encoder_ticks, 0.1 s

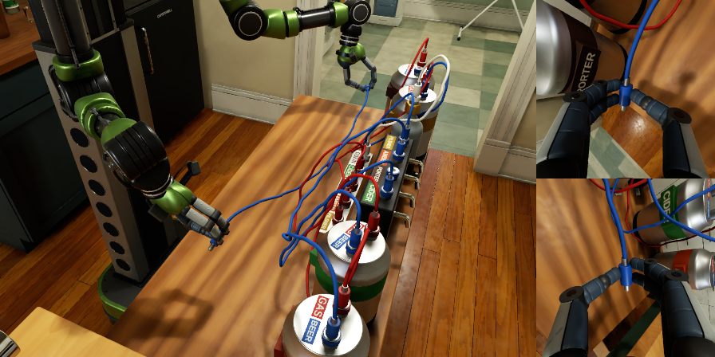R joints 33 -10 114 16 -112 -23, 443 -336 156, 67 17 -73, 74 -25 62, 11, tips 0 -14 142, 12 14 146, -12 14 146. L joints 37 18 78 12 -108 -23, 550 477 119, 59 -9 -80, -78 -33 -53, 10, tips 0 14 142, 12 -14 146, -12 -14 146. Torso joints 745. Base. Camera 760 -804 747, -31 71 -63, 92 40 0
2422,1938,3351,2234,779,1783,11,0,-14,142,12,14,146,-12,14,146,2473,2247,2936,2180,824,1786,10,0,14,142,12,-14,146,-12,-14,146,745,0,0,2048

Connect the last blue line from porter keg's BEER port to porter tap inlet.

2429,1850,3489,2425,806,1898,0,0,11,129,12,-9,135,-12,-10,134,2512,2220,3009,2353,827,1880,0,0,-12,129,12,11,135,-12,9,135,746,0,0,2048
